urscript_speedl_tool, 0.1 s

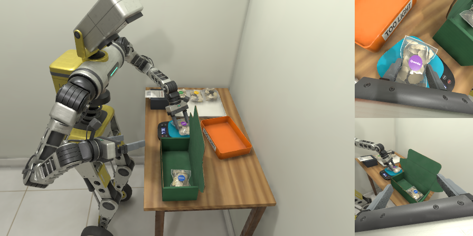R -116 629 636, 72 29 63, 69 -41 -59, 110. L 89 912 1063, 36 82 -45, -79 0 -62, 60. Base. Camera 971, 4 63 77, 100 -7 0

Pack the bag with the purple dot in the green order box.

speedl(in_tool([0.000, 0.000, 0.000, 0.00, 0.00, 0.00]), a=5) # right
rq_move(0) # right
speedl(in_tool([0.000, 0.000, 0.000, 0.00, 0.00, 0.00]), a=5) # left
rq_move(128) # left
set_base([0.000, 0.000, 0.00])
